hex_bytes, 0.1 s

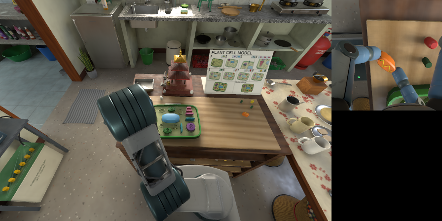R -190 691 341, 0 100 0, 72 0 70, 34, tips 0 -26 157, 119 0 143, 0 27 158, -118 0 144. Base. Camera 741, 0 80 60, 100 0 0

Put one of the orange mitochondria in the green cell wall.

7DB8A872780A7F878DE0A80080080080080080080080080081680080D800800800
